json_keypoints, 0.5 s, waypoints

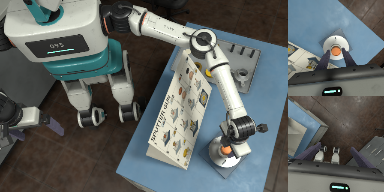R 433 -79 358, 0 0 -100, 0 -100 0, 128. L 500 576 109, 0 0 -100, 97 24 0, 50. Base. Camera 726 337 1127, -44 -6 -89, 9 99 -12
{"right": {"points": [433.1, -79.3, 477.6, 433.2, -5.3, 357.6, 433.1, -153.3, 357.6]}, "left": {"points": [499.7, 575.7, 229.4, 534.4, 584.4, 109.6, 466.1, 567.6, 109.2]}, "base": [0.0, 0.0, 0.000]}

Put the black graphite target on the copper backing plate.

{"right": {"points": [433.3, -79.9, 478.0, 433.4, -5.8, 358.0, 433.3, -153.8, 358.0]}, "left": {"points": [460.8, 589.3, 279.4, 494.0, 597.7, 159.6, 428.6, 581.6, 159.2]}}
